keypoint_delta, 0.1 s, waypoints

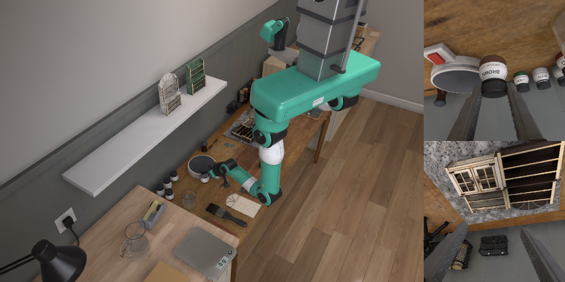R 253 1231 1743, -23 87 43, -83 5 -55, 80. L -38 1285 1255, -48 72 50, -73 0 -69, 36. Base. Camera 1395, 0 65 76, 100 0 0

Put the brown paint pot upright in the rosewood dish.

R500500500500501500500501500 L542497518520500527514500503 B500500500
